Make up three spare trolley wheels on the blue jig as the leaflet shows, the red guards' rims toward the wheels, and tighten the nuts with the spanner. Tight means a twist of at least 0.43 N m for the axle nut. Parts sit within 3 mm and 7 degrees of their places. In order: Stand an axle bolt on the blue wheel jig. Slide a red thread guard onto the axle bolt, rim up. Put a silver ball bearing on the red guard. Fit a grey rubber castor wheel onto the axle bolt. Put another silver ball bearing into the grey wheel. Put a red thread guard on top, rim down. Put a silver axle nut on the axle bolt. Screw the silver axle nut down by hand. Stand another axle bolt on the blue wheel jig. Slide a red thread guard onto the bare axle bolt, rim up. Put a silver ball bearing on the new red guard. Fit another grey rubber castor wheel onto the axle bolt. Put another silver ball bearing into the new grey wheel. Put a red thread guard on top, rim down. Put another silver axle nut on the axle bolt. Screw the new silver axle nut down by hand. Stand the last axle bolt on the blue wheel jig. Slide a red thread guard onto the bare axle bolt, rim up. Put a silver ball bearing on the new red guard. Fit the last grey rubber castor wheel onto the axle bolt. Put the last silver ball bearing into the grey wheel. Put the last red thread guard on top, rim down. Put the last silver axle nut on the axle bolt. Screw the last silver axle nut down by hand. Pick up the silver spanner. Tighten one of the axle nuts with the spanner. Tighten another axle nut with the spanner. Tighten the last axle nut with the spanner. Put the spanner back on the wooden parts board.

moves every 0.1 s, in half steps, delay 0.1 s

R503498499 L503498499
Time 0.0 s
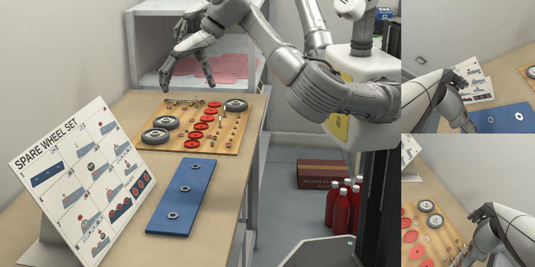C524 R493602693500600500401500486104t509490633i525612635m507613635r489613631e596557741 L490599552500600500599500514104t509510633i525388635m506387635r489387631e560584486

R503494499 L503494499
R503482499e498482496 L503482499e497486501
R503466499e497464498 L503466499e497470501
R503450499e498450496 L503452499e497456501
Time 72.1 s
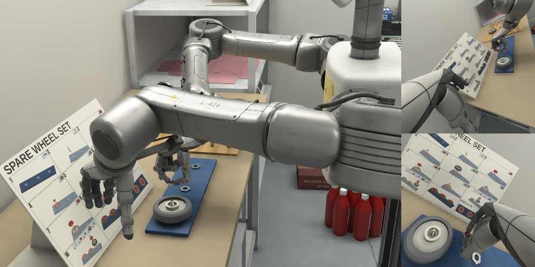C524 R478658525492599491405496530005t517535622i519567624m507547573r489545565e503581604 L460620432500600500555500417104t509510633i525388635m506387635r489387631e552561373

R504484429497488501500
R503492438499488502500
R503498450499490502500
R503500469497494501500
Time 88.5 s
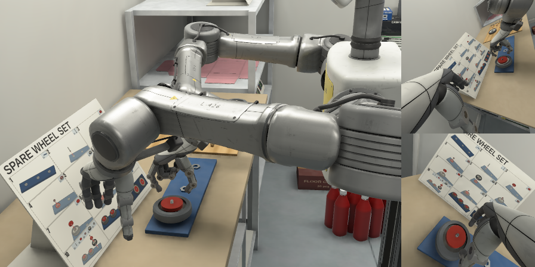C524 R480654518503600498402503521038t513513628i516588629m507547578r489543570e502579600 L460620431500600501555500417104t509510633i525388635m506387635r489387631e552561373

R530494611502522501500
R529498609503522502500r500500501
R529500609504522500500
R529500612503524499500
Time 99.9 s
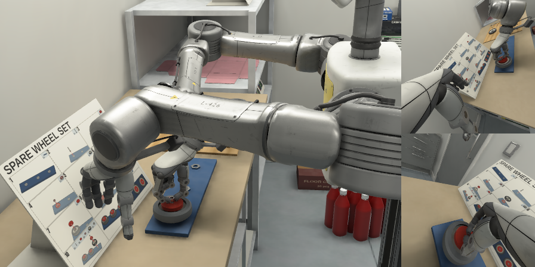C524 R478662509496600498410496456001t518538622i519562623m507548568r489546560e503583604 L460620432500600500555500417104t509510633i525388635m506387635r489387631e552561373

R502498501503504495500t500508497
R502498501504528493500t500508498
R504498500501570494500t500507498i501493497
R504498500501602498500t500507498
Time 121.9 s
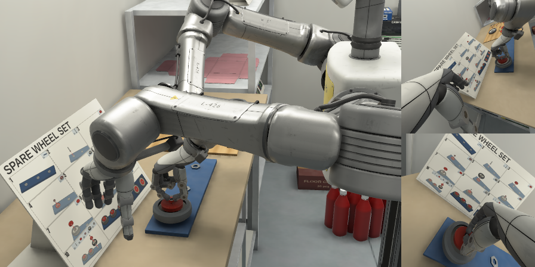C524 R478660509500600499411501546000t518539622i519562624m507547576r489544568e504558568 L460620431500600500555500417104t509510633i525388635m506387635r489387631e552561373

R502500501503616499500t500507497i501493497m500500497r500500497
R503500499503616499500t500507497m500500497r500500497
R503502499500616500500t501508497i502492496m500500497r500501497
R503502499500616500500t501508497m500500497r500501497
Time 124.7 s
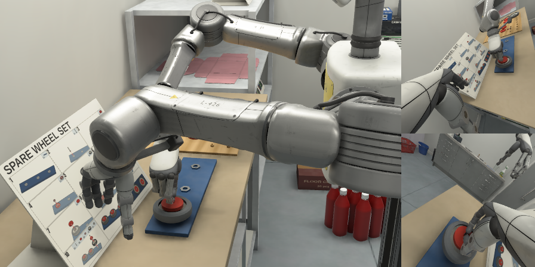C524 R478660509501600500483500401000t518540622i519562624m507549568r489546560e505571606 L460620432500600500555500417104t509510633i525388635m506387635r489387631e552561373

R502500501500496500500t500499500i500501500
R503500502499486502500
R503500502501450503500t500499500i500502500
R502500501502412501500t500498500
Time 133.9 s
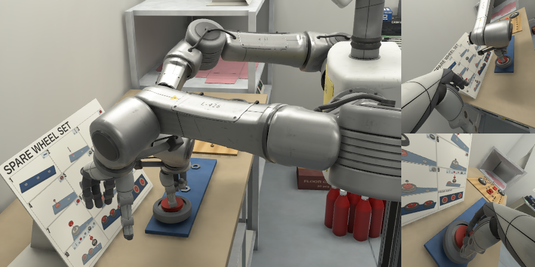C524 R478661509501600499471501596004t517536622i519566624m507547580r489544571e502571558 L460620431500600500555500417104t509510633i525388635m506387635r489387631e552561373

R502496501499386502500
R503496502499386502500
R502496504499386502500
R502498504499386502500e506462574
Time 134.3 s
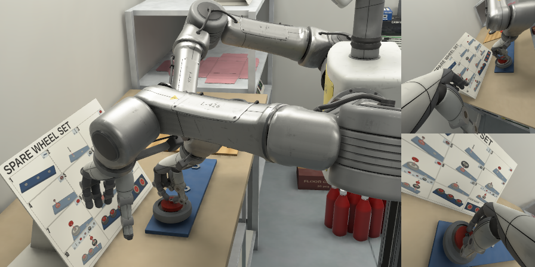C524 R478661509500600500410500544004t517536622i519566624m507547580r489544571e503561568 L460620432500600501555500417104t509510633i525388635m506387635r489387631e552561373

R502496504497386501500
R503496502498386499500
R502498504498394499500
R501498503497432501500
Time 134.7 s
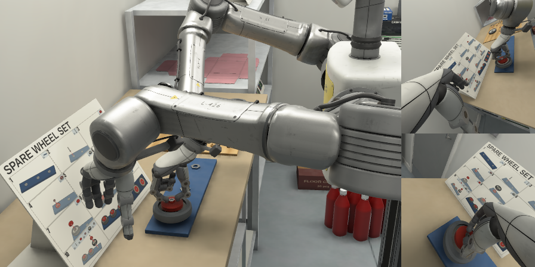C524 R478661509500600501406501467004t517536622i519566624m507547580r489544571e505556585 L460620432500600500555500417104t509510633i525388635m506387635r489387631e552561373

hold
R502498501497496501500
hold
hold
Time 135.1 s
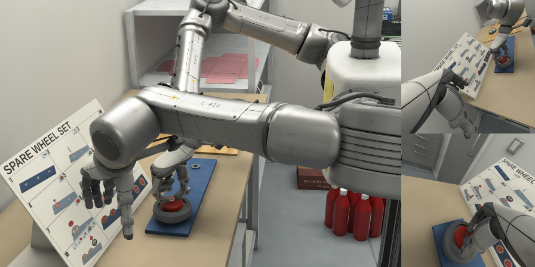C524 R478661509500600500410500456004t517536622i519566624m507547580r489544571e506556589 L460620431500600501555500417104t509510633i525388635m506387635r489387631e552561373

R501498503498502499500t500501500i500498500
Rt501504500i500495500
R502498501500504500500
R504498500500512500500t501505500i501495500
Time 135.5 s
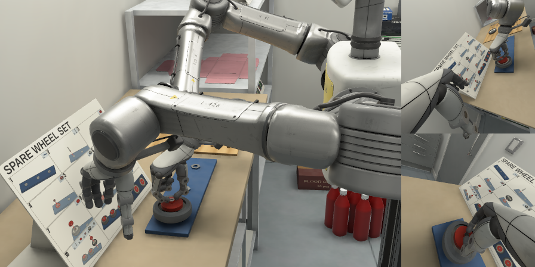C524 R478661509500600500410500457000t518539622i519563624m507547580r489544571e506556589 L460620432500600500555500417104t509510633i525388635m506387635r489387631e552561373

R504500500500548500500t500501500i500499499e495504459
R503500499500588500500t500503499i500496498m500500499r500500499
R503500499500612500500t500504498i500495497m500500497r500500497
R503500499501616498500i501495498m500500496e492526403
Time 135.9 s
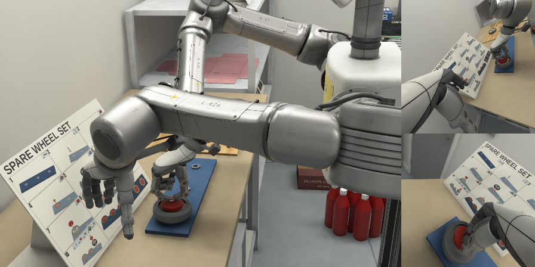C524 R478661509500600499400501507000t518539622i519562624m507547579r489544570e504558578 L460619432500600500555500417104t509510633i525388635m506387635r489387631e552562373

R503500499503616499500t500505498i501494498r500500497
R503500499503616499500t501507498m500500497r500500497
R504500500503616499500i501493497m500500497r500500497
R504502500503616499500t501508497m500500497r500500497
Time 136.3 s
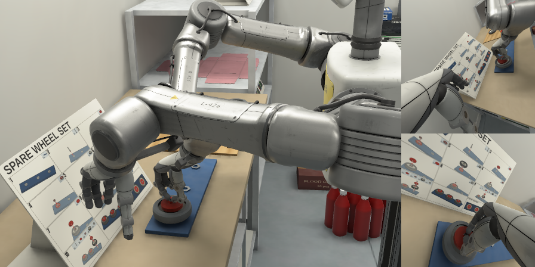C524 R478661509500600499437501578000t518539623i519562624m507547574r489544566e503565562 L460620432500600500555500417104t509510633i525388635m506387635r489387631e552562373

R502502501503618499500t501508497m500500497r500501497
R502502501501616498500
R502502501500616500500t501508497m500500497r500501497
R502502501500616500500e498548485
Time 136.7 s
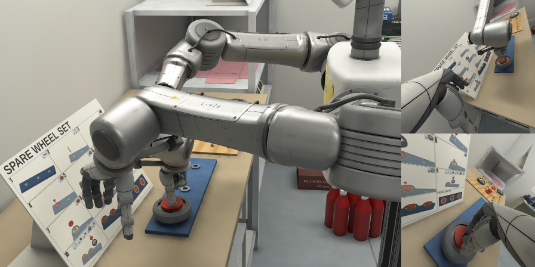C524 R478661509500600500514500599000t518539622i519562624m507547571r489545562e501577556 L460620431500600500555500417104t509510633i525388635m506387635r489387631e552562373

R502502501500616500500t501508497m500501497r500501498
R500500500500616500500
R501502503498616499500
R500502504498616499500
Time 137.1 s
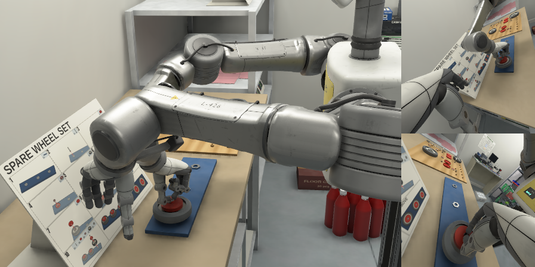C524 R478661509500600500581500558000t518539622i519562624m507548568r489546561e500586559 L460620431500600500555500417104t509510633i525388635m506387635r489387631e552561373

R500502504498616499500e488534573
R501502503498618499500
R501502503498618499500
R501500506498616499500
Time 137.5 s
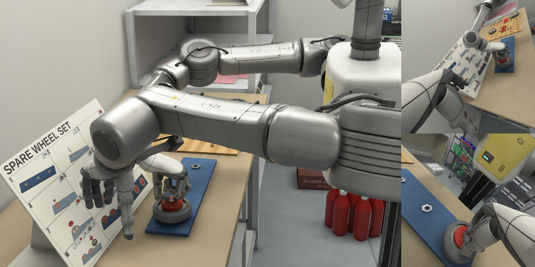C524 R478661509500600501598500480000t518539622i519562624m507548568r489546560e498591577 L460619432500600500555500417104t509510633i525388635m506387635r489387631e552562373

R501500506497616501500
R501502506497618501500
R502500504496618500500
R502500504496618500500
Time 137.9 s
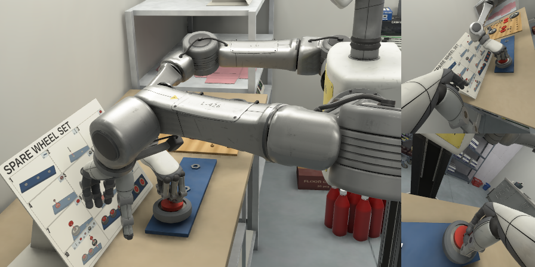C524 R477661509500600501552501415000t518539622i519562624m507548568r489546560e501588600 L460619432500600501555500417104t509510633i525388635m506387635r489387631e552562373

R502500504497616501500
R502500504497608501500e520392517
R503500502496570500500
R503500502496530500500
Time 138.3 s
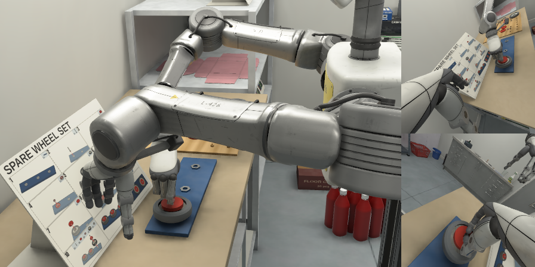C524 R478661509501600500486500401000t518538623i519562624m507548568r489546560e505570605 L460619431500600500555500417104t509510633i525388635m506387635r489387631e552562373

hold
hold
R502500504
hold
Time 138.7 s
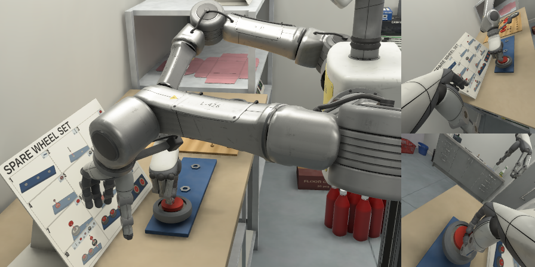C524 R478661509501600499483499402001t518538623i519562624m507548568r489546560e505570605 L460620432500600500555500417104t509510633i525388635m506387635r489387631e552562373

Rt501507497i501494497r500501500
Rt500502499i500498499r500501500
R503500502502502501500t500499500i500501500r500499500
Rr500499500
Rt500498500i500501500
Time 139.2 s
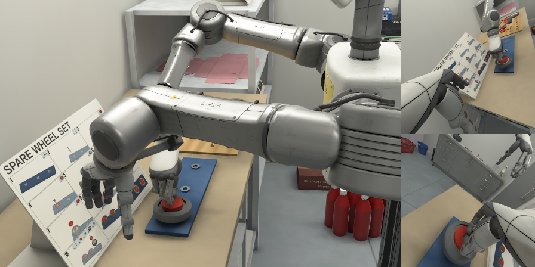C524 R478661509501600500482500402001t518538623i519563624m507548568r489546560e505569605 L460620432500600500555500417104t509510633i525388635m506387635r489387631e552562373

R501498503i500502500
R501492503499494502500t499497500i499504500
R502480501499464502500t499494500i499507500m500499503r500499503
R504468505500430500500t499492500i499509500m500499507r500499506
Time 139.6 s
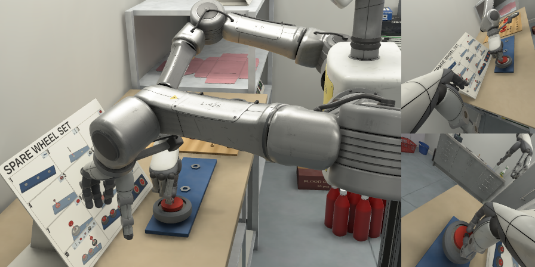C524 R478659509500600500491500400007t517534623i518567624m507548569r489545561e505572607 L460619432500600500555500417104t509510633i525388635m506387635r489387631e552562373

R507452528500412500500m500498508r500498508
R512440552498408499500m500500507r500499506
R521448581498408499500m500500505r500500504
R527466601501408498500m500501503r500500502
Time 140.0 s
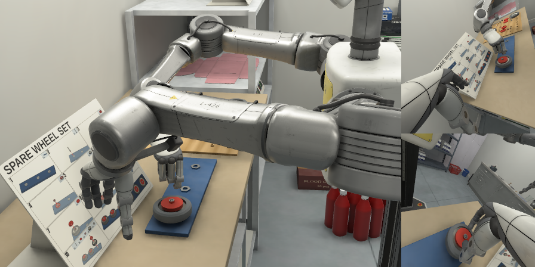C524 R480649518499600499552499414016t516528623i518574624m507547578r489544570e505581611 L460620432500600500555500417104t509510633i525388635m506387635r489387631e552562373

R531484613503410499500
R530490615503410499500r500500501
R529496617503408499500
R529498617504408498500
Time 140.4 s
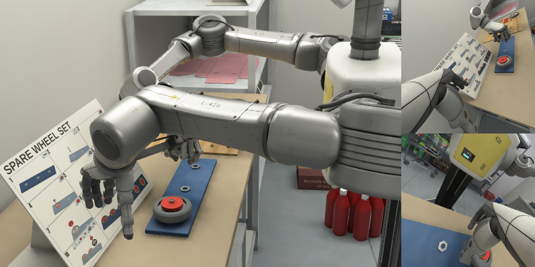C524 R486647541499600498592500462016t516528623i518574624m507547580r489544571e508581617 L460620432500600500555500417104t509510633i525388635m506387635r489387631e552562373

R530498615504408498500
R532498616503408499500
R532498616504408500500e520468529
R532498616504408500500e525444525
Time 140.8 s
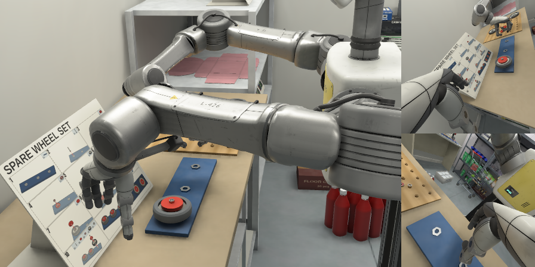C524 R492648565499600498597501525016t516528623i518574624m507547580r489544571e512576623 L460620432500600500555500417104t509510633i525388635m506387635r489387631e552562373

R530498615504408500500e533430527
R530498615504410500500e543426533
R531498618503410499500e553440547
R531496618503408499500
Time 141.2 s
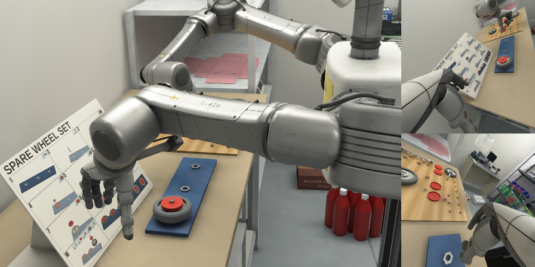C524 R498648588500600498563502578016t516528623i518574624m507547580r489544571e522563632 L460620431500600501555500417104t509510633i525388635m506387635r489387631e552561373

R531498618503408499500
R531498618504410500500
R532498616503410502500
R530498615502408501500
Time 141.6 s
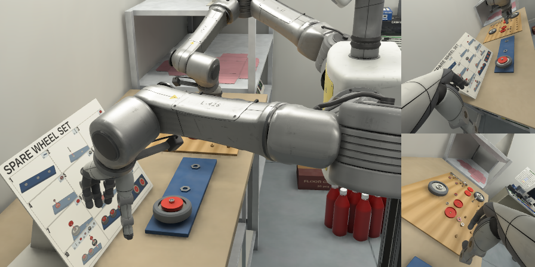C524 R504648611500600499504501600016t516528623i518574624m507547580r489544571e542557649 L460620432500600501555500417104t509510633i525388635m506387635r489387631e552561373

R532498616502408501500
R532498616502410501500
R532498616501410503500
R531500613501414503500
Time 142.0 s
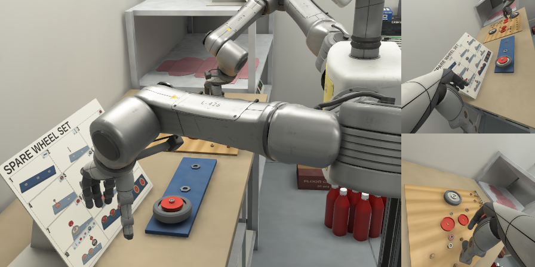C524 R510648634502600499444502583016t516528623i518574624m507547580r489544571e582559666 L460619432500600501555501417104t509510633i525388635m506387635r489387631e552561373

R530508603502444504500
R525516586
R514520553501496503500
R506518525
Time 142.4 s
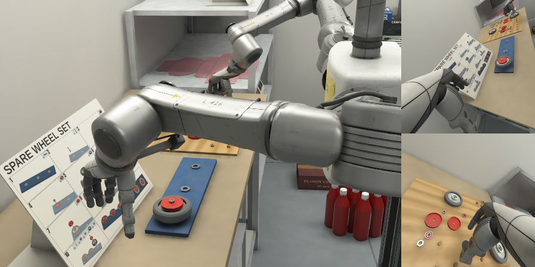C524 R514651651501600500425501566016t516528623i518574624m507547580r489544571e605564668 L460619432500600500555500417104t509510633i525388635m506387635r489387631e551562373

R504512509
hold
R503500502
hold
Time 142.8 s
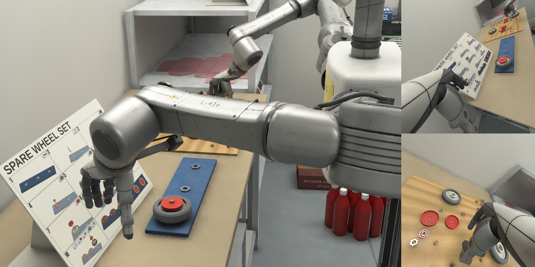C524 R515653652500600500425500566016t516528623i518574624m507547580r489544571e606564668 L460619432500600500555500417104t509510633i525388635m506387635r489387631e551562373

hold
hold
hold
R501498498
R502498497
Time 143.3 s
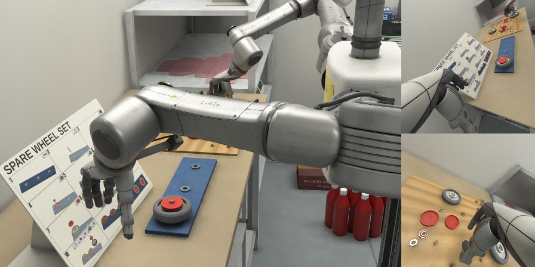C524 R514653652500600500425500566016t516528623i518574624m507547580r489544571e606564668 L460619432500600500555500417104t509510633i525388635m506387635r489387631e551562373

hold
hold
hold
B500496500
B501484500
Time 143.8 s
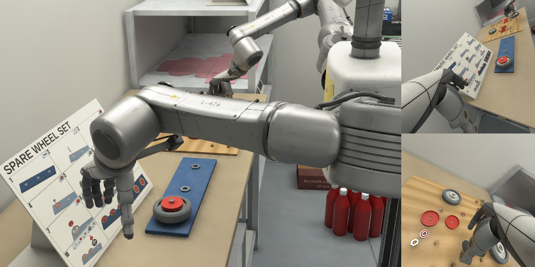C524 R515653652500600500425500566016t516528623i518574624m507547580r489544571e606564668 L460620432500600500555500417104t509510633i525388635m506387635r489387631e551562374

B501467500
B502454500
B502449500
B502452501
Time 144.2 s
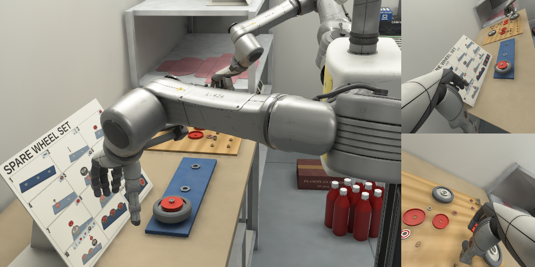C524 R517653669500600500425500566016t516528623i518574624m507547580r489544571e609564684 L463619449500600500555500417104t509510633i525388635m506387635r489387631e554562390

B501464501
B501481500
hold
hold
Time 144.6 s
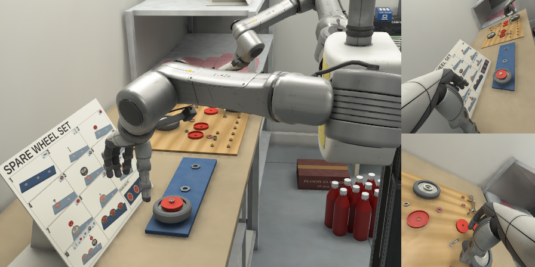C524 R519653679500600500425501566016t516528623i518574624m507547580r489544571e610564694 L465619458500600500555500417104t509510633i525388635m506387635r489387631e556562400

hold
hold
hold
hold
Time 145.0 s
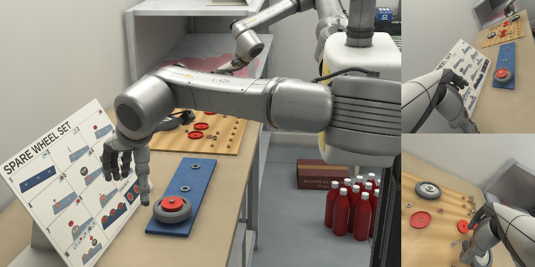C524 R519653678500600500425500566016t516528623i518574624m507547580r489544571e610564694 L465619458500600500555500417104t509510633i525388635m506387635r489387631e556562399

hold
hold
R501506498
R501514498
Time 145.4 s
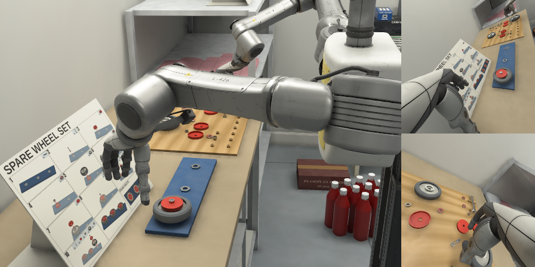C524 R519653678500600500425500566016t516528623i518574624m507547580r489544571e609564694 L464619458500600500555500417104t509510633i525388635m506387635r489387631e556562399

R501516498
R499510497
R499504497
R501502498
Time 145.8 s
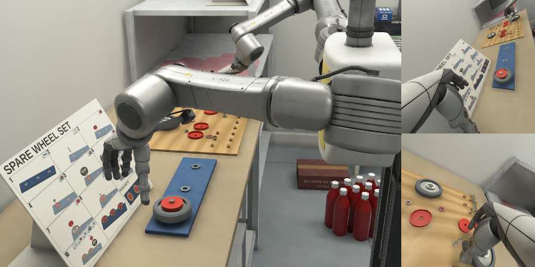C524 R518656678500600500425500566016t516528623i518574624m507547580r489544571e607564694 L464619458500600500555500417104t509510633i525388635m506387635r489387631e556562399

hold
hold
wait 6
R503510502502498501500
R503524502
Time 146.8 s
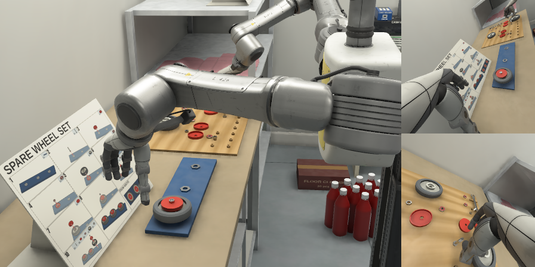C524 R518656678500600500425500566016t516528623i518574624m507547580r489544571e607564694 L464619458500600500555500417104t509510633i525388635m506387635r489387631e556562399

R503538502
R503542502499500502500
R502536501
R502522501
